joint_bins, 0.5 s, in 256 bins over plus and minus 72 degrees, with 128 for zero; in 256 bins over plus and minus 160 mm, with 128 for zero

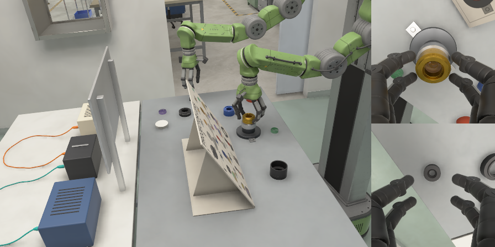R joints 5 35 17 49 137 125 78, 638 -246 943, 0 0 -100, 59 81 0, 53, tips 18 -34 147, 18 35 147, -18 35 147, -18 -35 146. L joints -10 -4 46 66 128 138 -94, 504 124 928, 0 0 -100, 62 -78 0, 49, tips 18 33 147, 18 -32 147, -18 -32 146, -18 33 146. Torso joints 806. Base. Camera 983 1182 1625, -17 -83 -53, -96 25 -8

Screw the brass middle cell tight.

128 128 128 128 128 128 128 106 128 128 128 128 128 128 128 128 128 128 128 128 128 135 112 141 123 136 228 100 128 128 128 128 128 128 128 128 128 128 128 128 128 128 128 128
